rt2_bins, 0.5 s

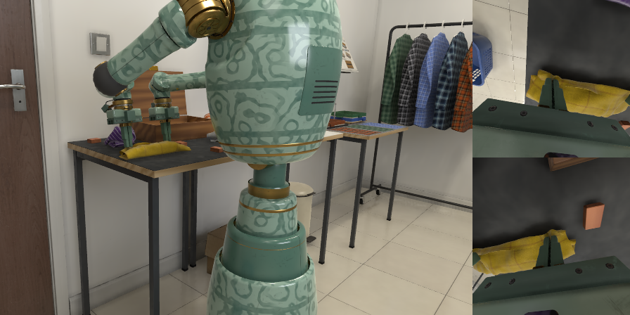R 503 -9 841, -19 0 -98, 1 -100 -1, 2. L 499 165 840, -19 0 -98, 0 -100 0, 2. Base. Camera -625 868 1094, 64 -73 -22, -75 -67 4

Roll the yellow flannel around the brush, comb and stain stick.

0 128 128 128 128 127 128 248 128 128 128 128 127 128 248 128 128 128
